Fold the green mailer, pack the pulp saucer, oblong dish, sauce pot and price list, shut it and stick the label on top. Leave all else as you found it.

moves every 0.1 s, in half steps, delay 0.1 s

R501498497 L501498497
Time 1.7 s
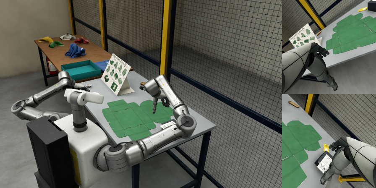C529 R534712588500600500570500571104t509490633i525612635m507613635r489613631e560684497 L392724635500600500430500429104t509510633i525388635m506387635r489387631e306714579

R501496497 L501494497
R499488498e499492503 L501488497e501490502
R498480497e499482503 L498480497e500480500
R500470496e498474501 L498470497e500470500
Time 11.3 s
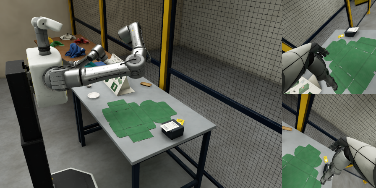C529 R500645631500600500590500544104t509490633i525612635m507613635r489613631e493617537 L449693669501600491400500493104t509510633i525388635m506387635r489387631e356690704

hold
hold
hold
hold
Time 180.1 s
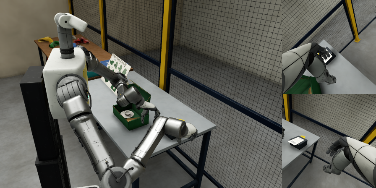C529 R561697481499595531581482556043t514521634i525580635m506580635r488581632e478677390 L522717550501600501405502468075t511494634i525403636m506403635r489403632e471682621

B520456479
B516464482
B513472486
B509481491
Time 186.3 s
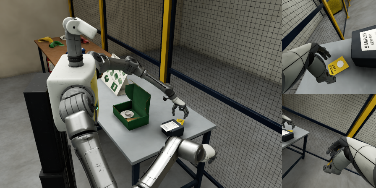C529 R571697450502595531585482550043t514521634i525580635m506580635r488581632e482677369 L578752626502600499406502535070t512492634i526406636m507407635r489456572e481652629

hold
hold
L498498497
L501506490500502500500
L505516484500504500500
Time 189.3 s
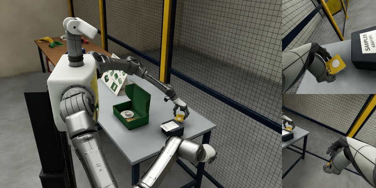C529 R571697451502595531585482550043t514521634i525580635m506580635r488581632e482677369 L579746624502600500407502536055t512488634i526417636m506417636r489456567e482647631

L496386497e482422533
L496388497
L488400491
L472416483498498501500
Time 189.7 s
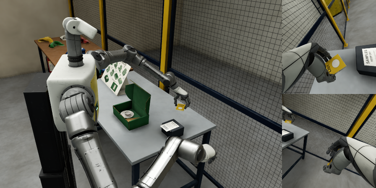C529 R571697451501595531585482550043t514521634i525580635m506580635r488581632e482677369 L578724623502600500407502536055t512488634i526417636m506417636r489456567e477631638

L446450468498494501500
L420484455498492501500
L407508444498492501500t500495499m500502499r500500499
L403512440498490501500t500495499
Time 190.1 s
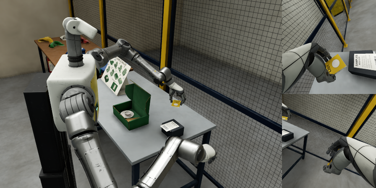C529 R571697450502595531585482550043t514521634i525580635m506580635r488581632e482677369 L564718615502600500405502531055t512488634i526417636m506417635r489456567e463627644

L403514440498490501500t499496500i500503499
L401514441497490499500t499496500
L401514441497490499500t499496501
L402514442500490500500t499495500i500502500
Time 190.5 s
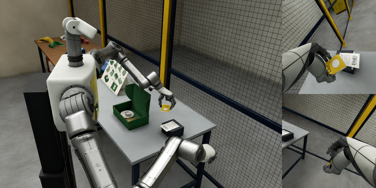C529 R571697451502595531585482550043t514521634i525580635m506580635r488581632e482677369 L544721603502600500403502524055t512489634i526417635m506418635r489456566e447633648

L404514441500492500500t499495500
L404514441498492501500t499495499
L402514442498490501500t499495500e452524499
L401516445498490501500t499495500e452526497
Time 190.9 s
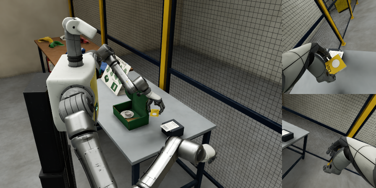C529 R571697451502595531585482550043t514521634i525580635m506580635r488581632e482677369 L523724591503600500401503517055t512488634i526417635m507418635r489456566e435639648

L403518458501490502500t499495500e448526497
L406522474501490502500t499495500e446516498
L409528500498490501500t499495500e439500497
L412532526498490501500t499495500
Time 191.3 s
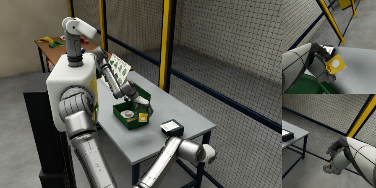C529 R571697450502595531585482550043t514521634i525580635m506580635r488581632e482677369 L504728586503600500400503509055t512488634i526417635m507418635r489456566e422642648

L418534550501490502500t499495499
L424534565501488502500t499495499
L435528577500486500500t499496499
L446520589500482500500t499496500
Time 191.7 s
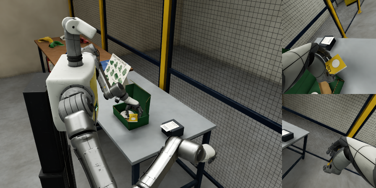C529 R571697451502595531585482550043t514521634i525580635m506580635r488581632e482677369 L488735599502600500400502500055t512488634i526417635m507418635r489456566e408634647

L458514597500480500500t499495500e464456497
L470514599500482500500t499495500
L503520588501488502500t499495500
L533530573501492502500t499495500
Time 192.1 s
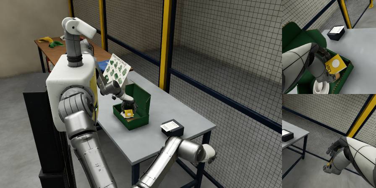C529 R571697450502595531585482550043t514521634i525580635m506580635r488581632e482677369 L483739619502600500401502488055t512488634i526417635m507418635r489456566e402628646

L540544547t499495500
L527558524t499495500
L511568508t499495500m500502500
L502568499t499495500
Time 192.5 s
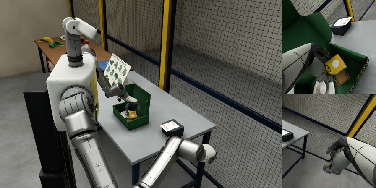C529 R571697451502595531585482550043t514521634i525580635m506580635r488581632e482677369 L490751626501600499401501487055t512488634i526417635m507418635r489456566e404641645

L498552497t499495499e498556485
L498534497t499496500e501534490
L499514498t499496500e502518495
Lt499496500e501508497
